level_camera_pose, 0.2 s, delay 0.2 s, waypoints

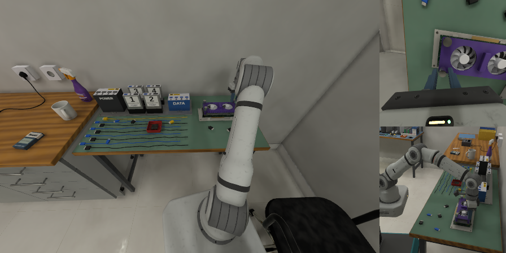R 302 496 722, 0 100 0, -97 0 -25, 26. Camera 590, 0 72 69, 100 0 0
R575624431500600500403500475026

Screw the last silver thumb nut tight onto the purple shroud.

R576624430500600500460500408026
